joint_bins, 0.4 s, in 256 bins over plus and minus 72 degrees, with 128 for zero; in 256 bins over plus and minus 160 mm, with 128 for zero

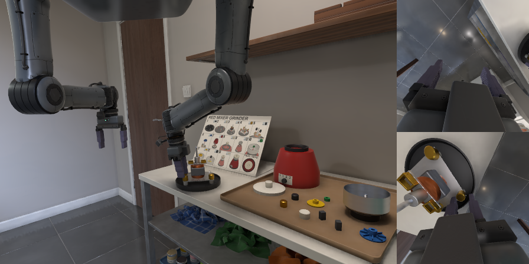R joints 1 1 -43 75 29 -75 121, 352 -57 69, 8 -12 -99, -96 27 -11, 29. L joints -8 2 -6 104 14 -96 -16, 381 234 189, 0 0 -100, -15 -99 0, 94. Torso joints 710. Base. Camera -559 -178 365, 99 5 -14, 5 -100 -5

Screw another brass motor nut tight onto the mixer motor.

132 137 124 132 88 125 82 79 128 128 128 128 128 128 128 255 128 128 128 128
